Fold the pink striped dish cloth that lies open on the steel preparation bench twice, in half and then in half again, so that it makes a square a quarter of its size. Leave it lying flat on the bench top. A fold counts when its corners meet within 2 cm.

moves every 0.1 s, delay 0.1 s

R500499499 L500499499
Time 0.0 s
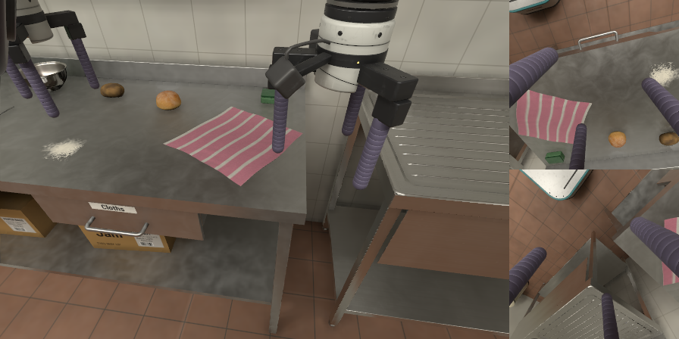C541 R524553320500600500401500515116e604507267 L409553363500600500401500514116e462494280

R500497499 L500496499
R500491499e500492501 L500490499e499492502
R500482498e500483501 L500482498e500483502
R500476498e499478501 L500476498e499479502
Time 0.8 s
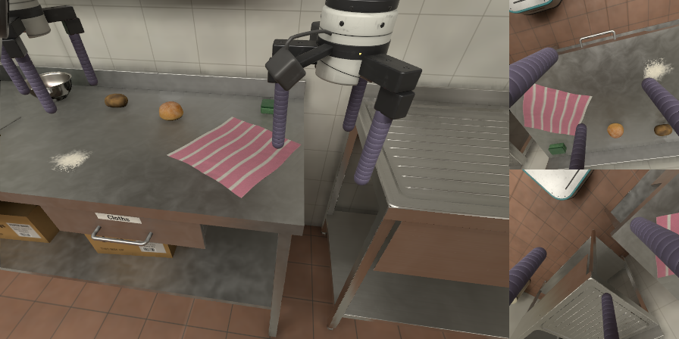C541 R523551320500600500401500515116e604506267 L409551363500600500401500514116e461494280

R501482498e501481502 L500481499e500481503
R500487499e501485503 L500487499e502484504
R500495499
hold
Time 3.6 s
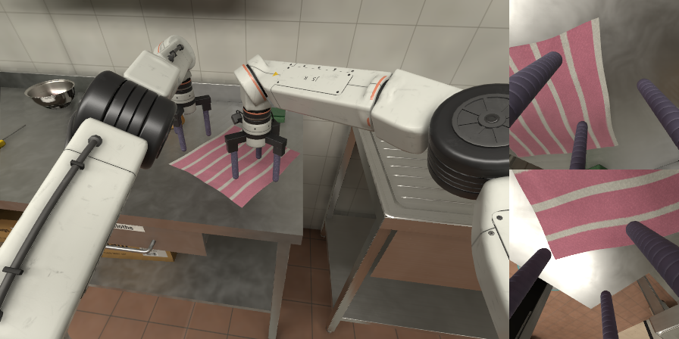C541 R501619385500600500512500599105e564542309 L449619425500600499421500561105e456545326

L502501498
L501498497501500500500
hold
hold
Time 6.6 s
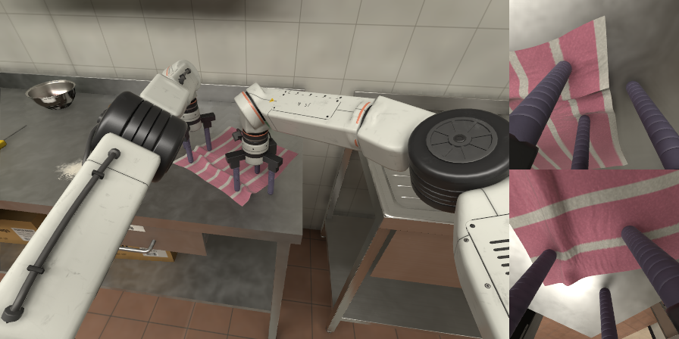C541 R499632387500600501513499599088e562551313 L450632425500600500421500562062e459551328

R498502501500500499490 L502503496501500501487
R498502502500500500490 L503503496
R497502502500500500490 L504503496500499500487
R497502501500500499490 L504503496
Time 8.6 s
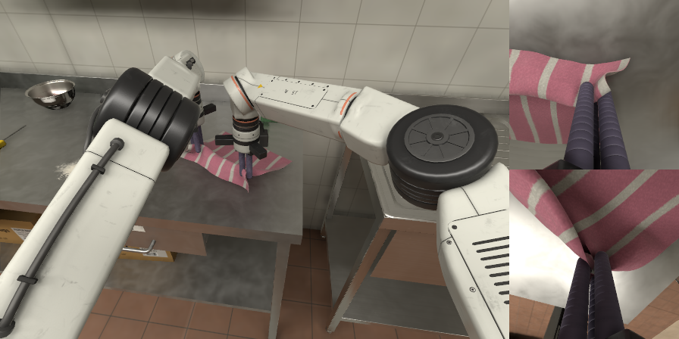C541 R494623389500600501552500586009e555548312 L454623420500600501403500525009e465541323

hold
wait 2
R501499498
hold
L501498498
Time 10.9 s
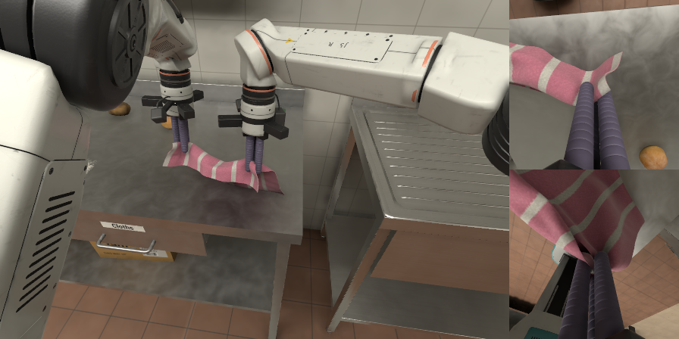C541 R499595360494599485530516594009e575529302 L454596379494599485400493497009e465503293

R505482463491492504500 L500480449491491503500e494483477
R505485462490491503500e509493493 L500483447490491503500e491484478
R505488461490491502500 L500487445489491503500e494486478
R504488460490491502500 L500489444489491502500e500489477
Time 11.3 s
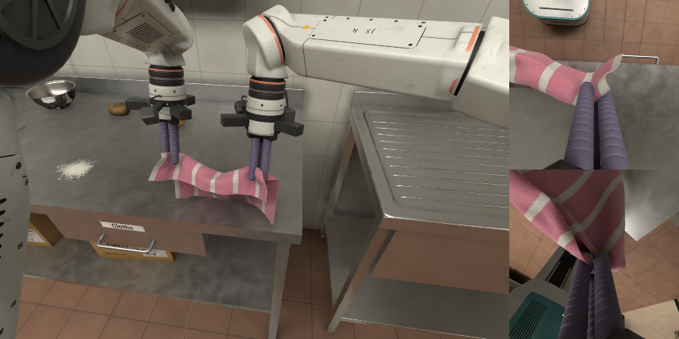C541 R502588343492595471517530594009e582525298 L454588356492595471402487485009e463495281

R505492467491491502500 L502491452490491502500e502493483
R506499485492492502500 L504498472492492502500e497499499
R507506507494494501500 L505506498494494501500e489505518
R506515528498497500500 L506515524498497500500e488512533
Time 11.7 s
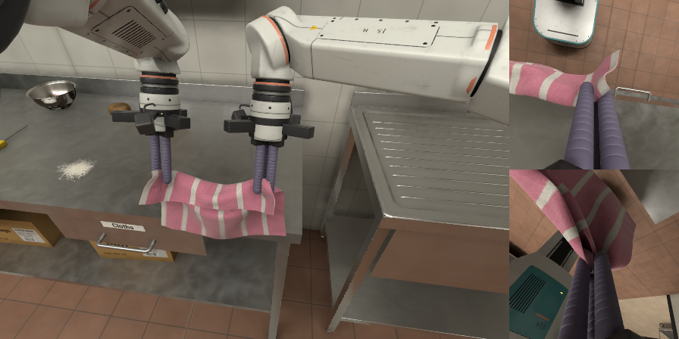C541 R504587337493591460505541591009e582526299 L455587345494591460405483476009e461493279

R505522540502499499500 L505521539502499500500
R506525542505500499500 L505525541505500499500
R507526540508500499500 L506526540507500499500
R507528537509500499500 L506528538509501499500
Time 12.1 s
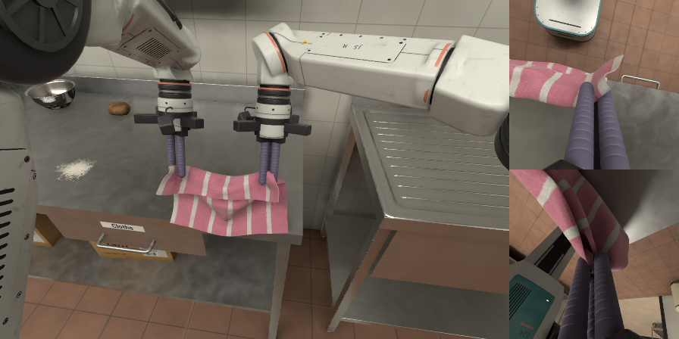C541 R507598355495593464504536593009e576532303 L458598361495593464405485474009e460501292

R507530537509499499500 L505530537510502499500
R506531537510496500500 L504531537510504498500
R506531536511494500500 L504531537510506497500
R506530534511492500500 L504529535510508496500
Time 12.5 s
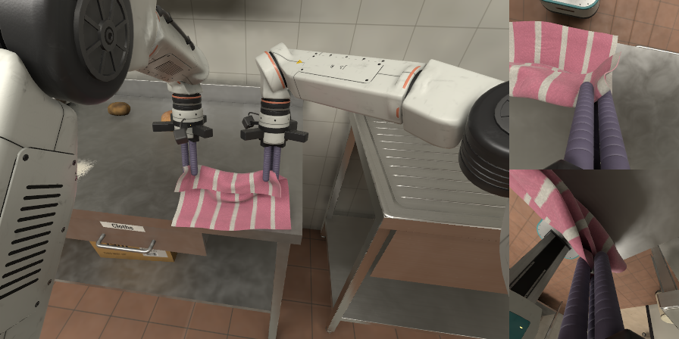C541 R510612371497597476499524597009e571540308 L460612378496597476403491478008e460509302

R506527532511490501500 L504526533510510497500
R506523530510488501500 L503523531510512497500
R506520528510487501500 L503520529510514497500
R505515527509486500500 L503515528509515497500
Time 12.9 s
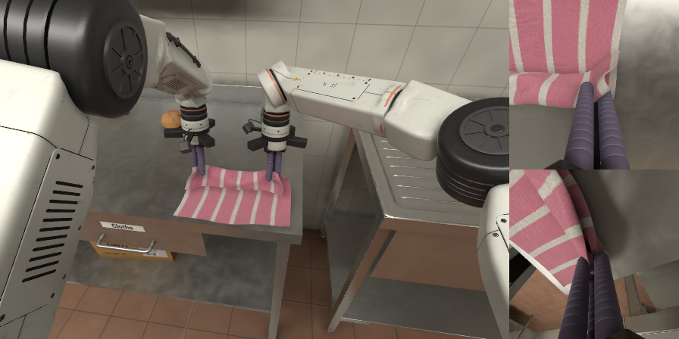C541 R512623385499599490482510598009e569547311 L461624392498599489400498494008e458516309

R505511525508486500500 L503511526508514498500e499515512
R504507521507487500500 L502507522507513499500
R504505515506490500500 L502504516506510499500
R502501507 L501501507503505499500
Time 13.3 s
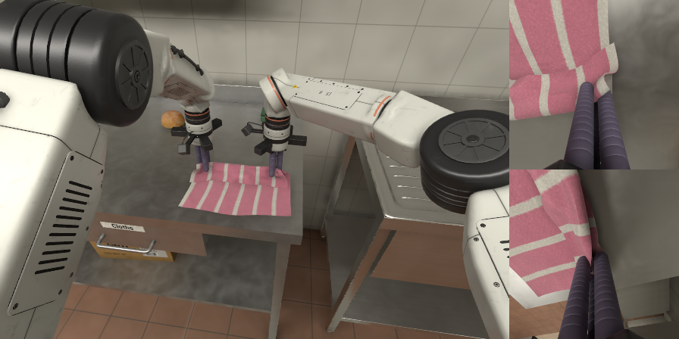C541 R514628395500600499463501593009e567551312 L462628402500600499401500513008e457520313

hold
L500498499501500500500
hold
hold
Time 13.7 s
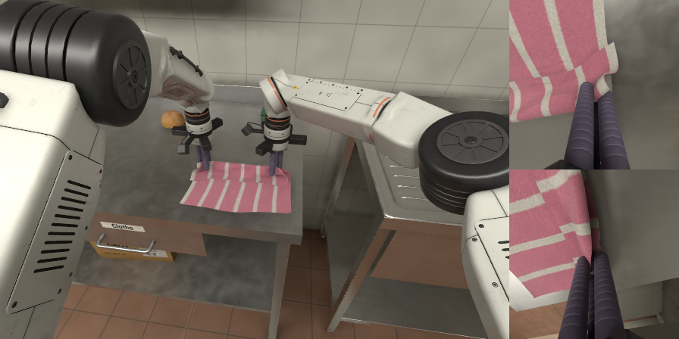C541 R514628395500600500463500593009e567551312 L462628403500600501401500514008e457520313

R502503496500498500500 L501503494500499500500
R502507493500497500500 L501506490500497500500
R502506491500496500500 L501506488500496500500
R503504491500496500500 L501505487500496500500
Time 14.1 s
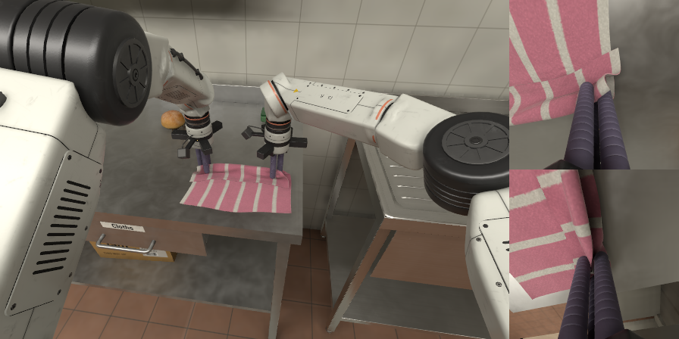C541 R515630393500600500459500591009e569551312 L462630400500600500401500511008e458519312

R502506493 L501506490
R501509496500499500500 L501507495500499500500
R501506499 L501506498
R501504499500500500511 L500505498499500500511
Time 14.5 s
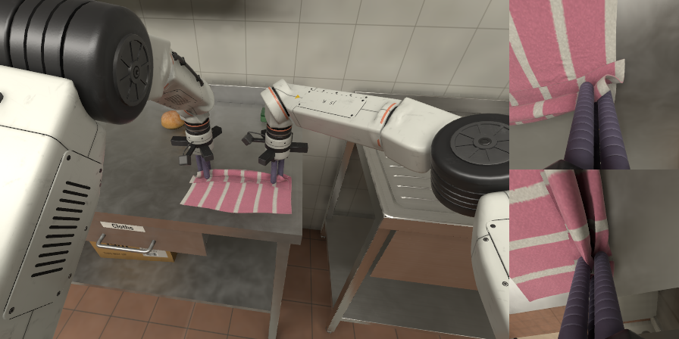C541 R515632392500600500457500590009e571552313 L462632398500600501400500508008e458518312

R502504497 L499505497
R503504495500500500522 L497505494499500500523
R504504493 L496505492
R504504492500500500512 L496505492500500501512
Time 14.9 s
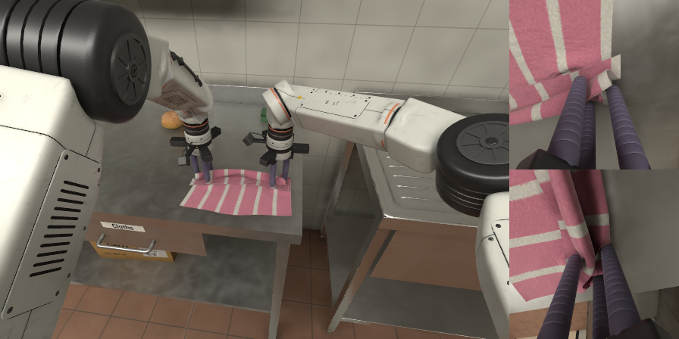C541 R516632391499600501457499590030e573551312 L462632397501600500400501508031e458518311

R504504492 L496505493500500501500
R503504493500500499511 L496505493500500500511
R503504493 L495505493
R503504493499500499512 L495505492500500501512
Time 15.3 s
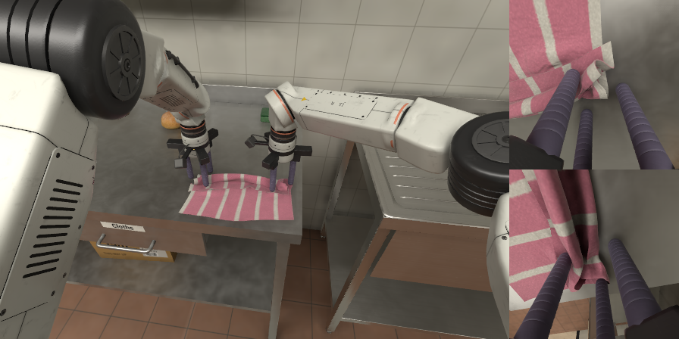C541 R517632388500600501457499590053e576550311 L460632394501600500400501508053e457516310

R504504493 L495505493
R504504493500500500511 L496505493500500501511
R504504493 L496505493
R504504492501499499511 L496505493501501501511
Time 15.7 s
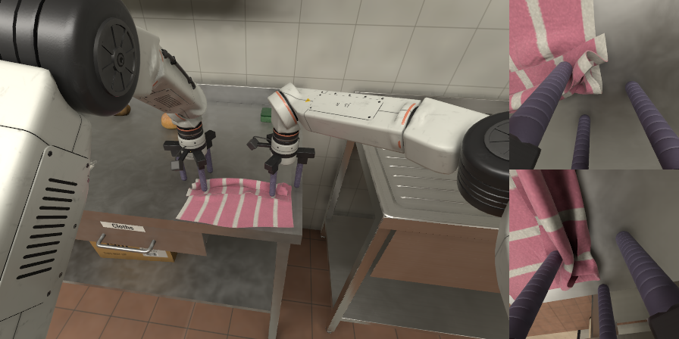C541 R518632386499600500457500590076e579549310 L458632392500600500400500507076e456515309

R504504493 L495505493
R504504493500500499511 L495505493501500500511
R504504493 L495505493
R503504493501500499511 L495505493501500501511
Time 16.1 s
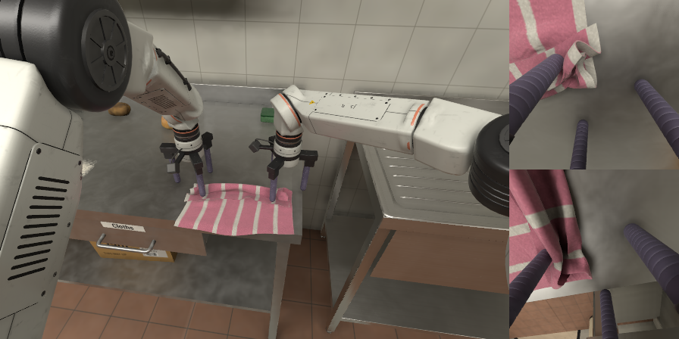C541 R520632383499600500457500590098e582549309 L457632390501600500400501508098e455513308

R504503493 L495504493
R504503493 L496504494
L497504496
R501502498 L498503498
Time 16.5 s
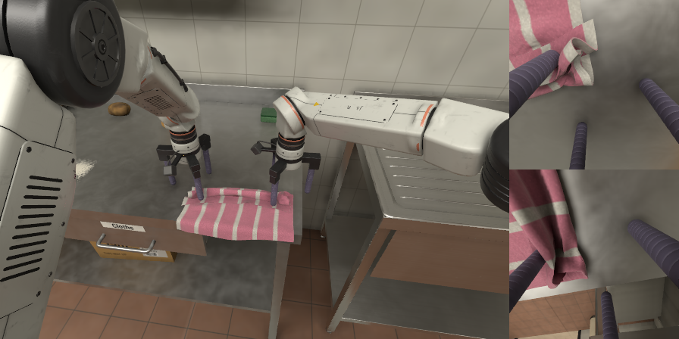C541 R521632381499600500457499590110e585548308 L455632388501600500400501508109e454512307

R501495499 L498496499
R501486499 L499486499
R500474498 L500474499
R500468497 L500468498
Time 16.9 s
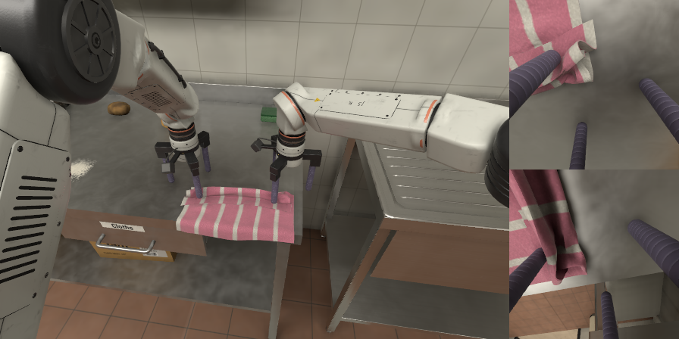C541 R521627380500600501457499590110e585544306 L455627387500600500400500508110e455509303

R501472498 L500472498
R501481500 L500481499
R500491500 L500491500
hold
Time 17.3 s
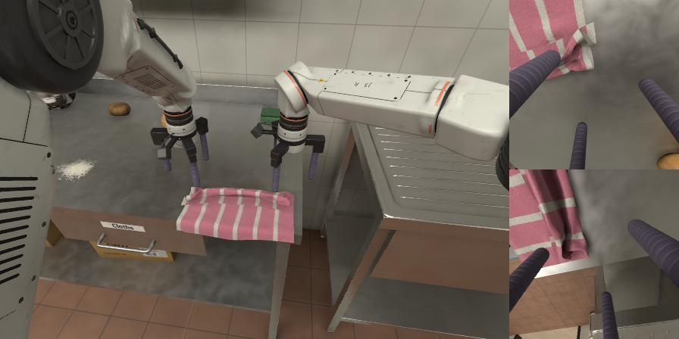C541 R521618381500600501457499590110e584540305 L455618387500600501400500508110e454506300

R500499499 L500499499
hold
R500499498500501500494 L501499498500501500494
R497499497498505503500 L503499497501505497500
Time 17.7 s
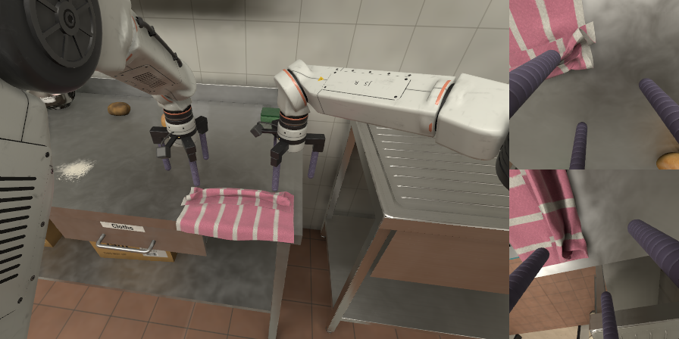C541 R521618381500600501457499590109e584540305 L455618387500600501400500509110e454505300

R494500496497511506484 L507500495502511494483
R491501495496517509500 L510500492504517492500
R489501493495521511489 L512501491505521489488
R488500493495523512500 L514500490505523488500e463499499
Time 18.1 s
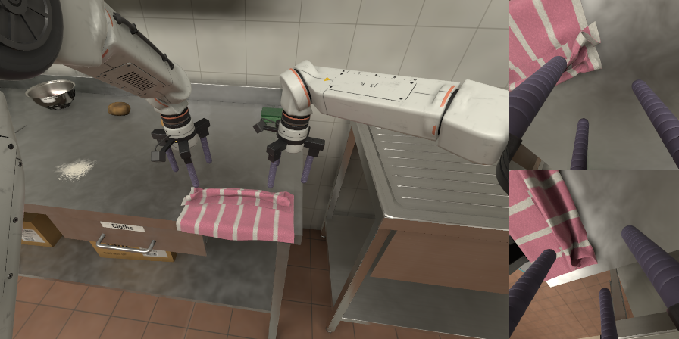C541 R517618379487599496480501598081e588544306 L459618384513599504406511532080e443502298

R488501493495523512489e516513499 L513501490505523488489e462502501
R488501493495523512500 L514500490506523488500
R488500494495523512489 L514500490505523488488
R489501493495523513500 L514501490505523488500
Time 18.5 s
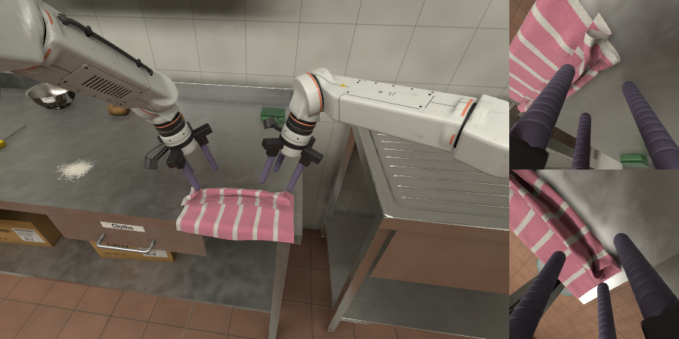C541 R512619377468595497515508599059e597549304 L465619380532595504427522564056e426503298

R488501493495523513489 L513502490505523488489
R488501493495523512500 L513501490505523488500
R489500493495522512495 L513500491505522488494
R491499494496518510500 L511500492504518490500
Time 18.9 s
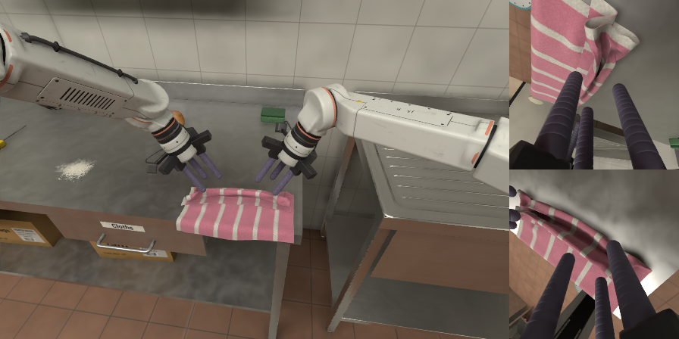C541 R506619374451587504545521587042e606556301 L471620376549587497458527587039e409511300

R494501496497513507500 L507500494503513493500
R497499498498506504500 L504499496501507496500
R499499498 L502499498500502499500
hold
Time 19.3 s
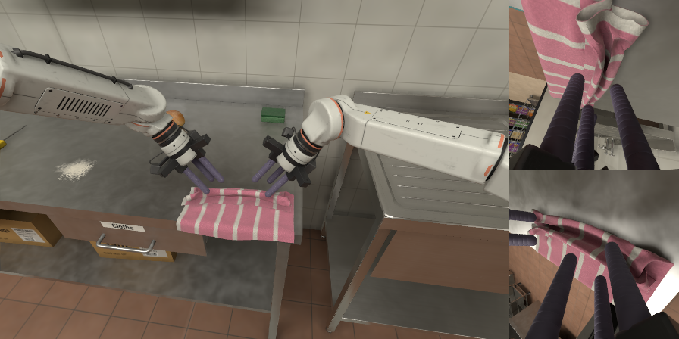C541 R505620373446584508554527580042e609558299 L473620375554584492471527592039e404516302

hold
R501504499500500500497 L501503499500500500497
R500508500500500500495 L502507499500500500493
R499510500 L503509499
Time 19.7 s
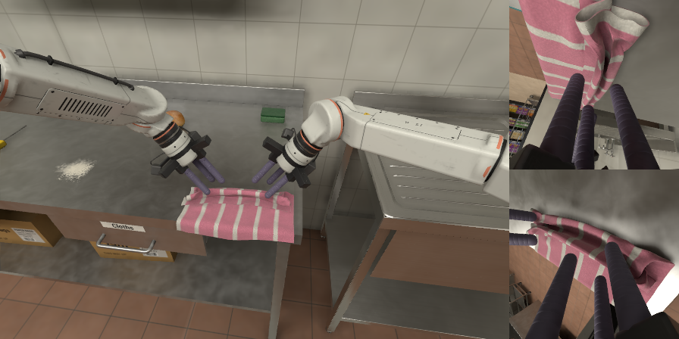C541 R504622373446584507553527580042e609559300 L473622375554584492471527592032e405516303

R499509500 L504509499500500500497
R499508500 L504508499
R499507500501501500490 L503507499500499500494
R501506499 L501505499
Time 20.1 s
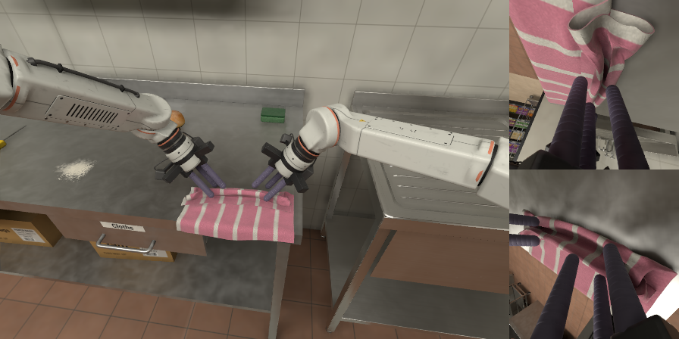C541 R504626374446584508554527580027e608561300 L475626375554584492471527592023e405518305

R502505499500500500492 L499504499501500500494
R502504500 L499504500
R502504500500500500481 L499505501500500500491
R503505500 L499505501500500500491
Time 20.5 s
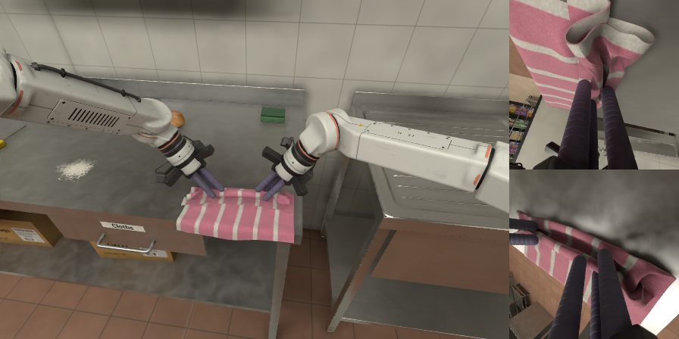C541 R505628374446584508554527580008e609562300 L474628376554584492471527592009e405519306

R503506499 L499505500
R502505499 L499504499500500500495
R501504499499500500500 L499503498499500500495
R501503499 L500503499499500500495
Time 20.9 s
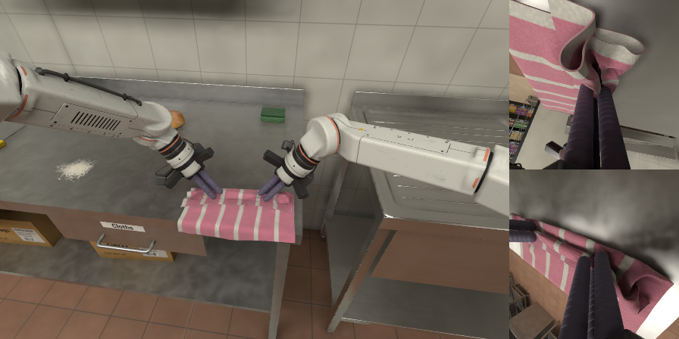C541 R505631374446584507554527580008e609564301 L474630376554584492471528592009e405521307

R501503500 L500504500
R501503505 L501504505
R502503512 L501503512
R502503517 L502503516
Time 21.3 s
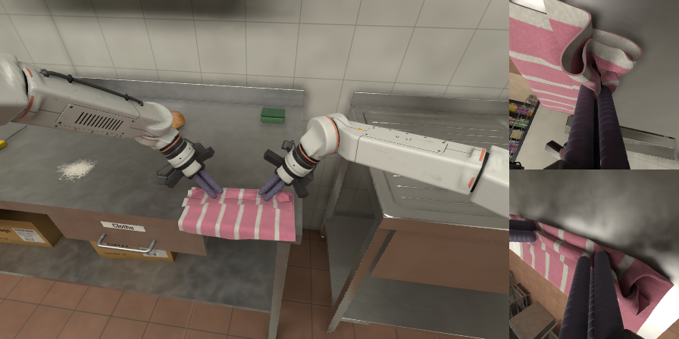C541 R506631377446584507554528580008e607565303 L474631379554584491471528592009e406523310

R502503519 L502503518
R502503519501500500500 L502503518501500501500
R501503518 L502503518
R502503518 L501503518
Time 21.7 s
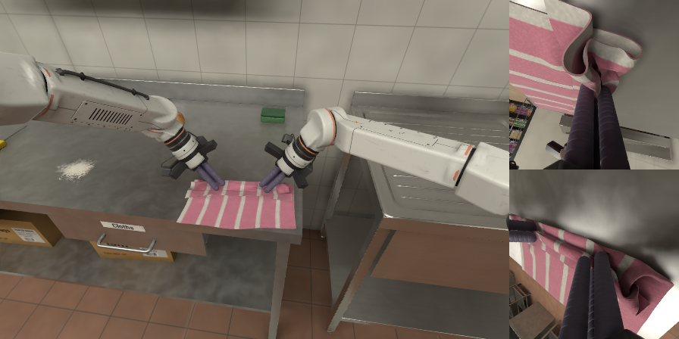C541 R506631385445584507553528580008e603566305 L475631387554584491471528592009e409526314

R502503518 L501503518
R502503517 L502503517
R501503514 L502503514
R501503508 L501503507
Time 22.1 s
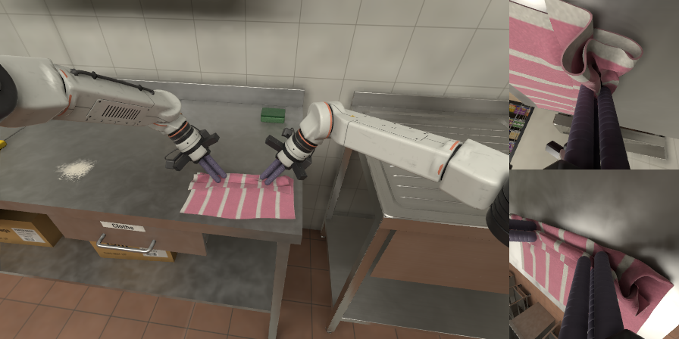C541 R507631392445583507553528580008e598567308 L476631394554584492471528592009e413530317

hold
hold
R500503498500498499510 L501503498500497500510
R500502497499495500514 L502503497499495500514
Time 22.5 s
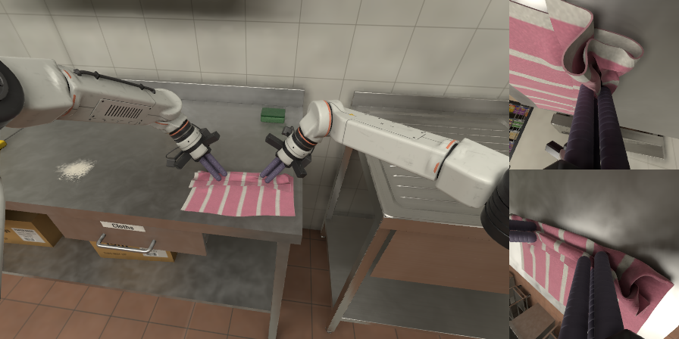C541 R507631393446584507553528580011e597567308 L476631395554584493469528591009e412530317

R499502495499494500500 L502502496499494501500
R499503494500494499508 L502503495500494501512
R499503494500495499500 L503503494500496500500
R499503495500496499509 L502503494500497501509
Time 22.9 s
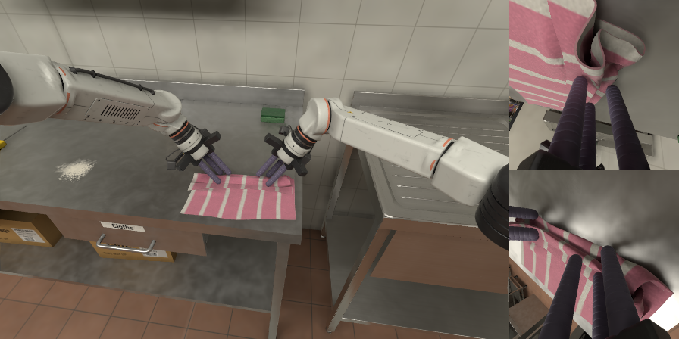C541 R506630391445584502546528584029e595567309 L477630394555584497462528588030e412527315

R499502495 L502503494
R500503494 L501504494
R500503496 L501503495500500500500e504501502
hold
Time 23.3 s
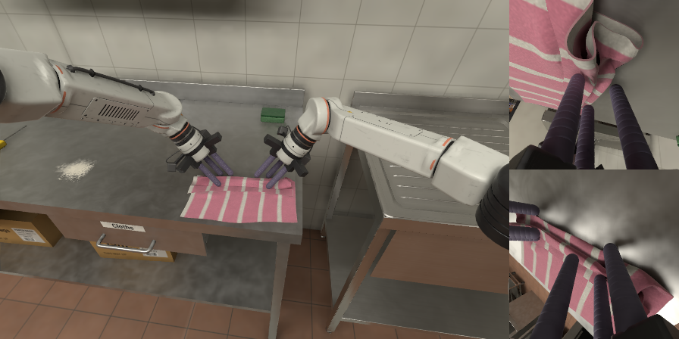C541 R506630390445584501544528585038e596567308 L477630392555584498461528587038e413525314

hold
hold
R499503504500501500500 L500503505500501500500
R499503510501502500500 L500503513500502500500
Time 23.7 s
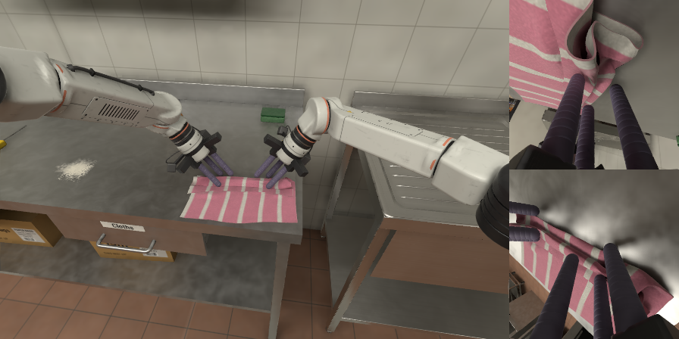C541 R506630391445584501545529585038e595567309 L477629393555584497461529588038e413526315

R498503515501502500500 L499503518501503501500
R498503516501502500500 L499503519501503501500
R499503515501502500500 L500503518501502500500
R499502512501502499500 L500502515501502500500
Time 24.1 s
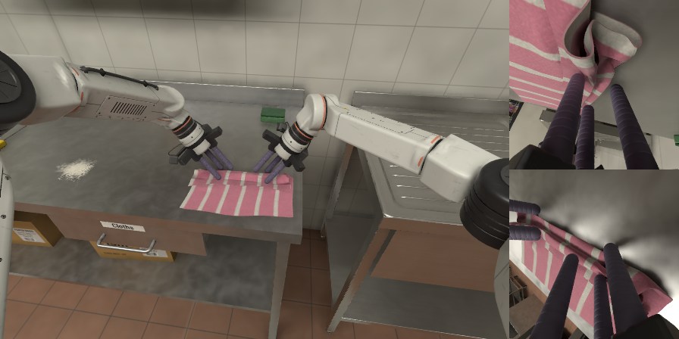C541 R505630397445584503547529583038e590568311 L477630401554584495465528589038e416532319

R499498506 L500497508
R500493501502501500500 L500492501502500500500
R500488498503501500500 L501487498503500500500
R501486495503500500488 L501486496503500500488
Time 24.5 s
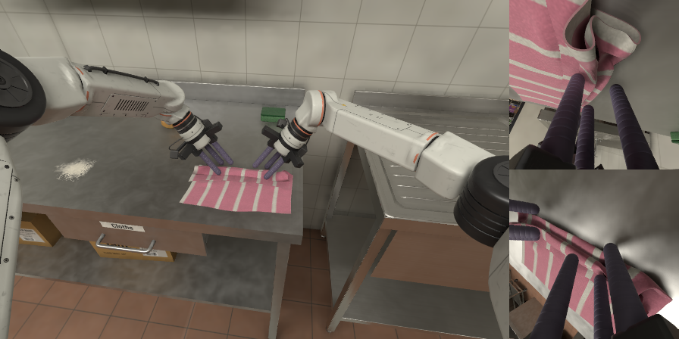C541 R505628398446584505549527583038e590566310 L477627402554584496465527590039e417531318

R501491493 L499492493
R502498492501500500475 L497499492501500500475
R503502492499500500500 L497502492499500500500
R503503492498500500500 L497503493497500500500
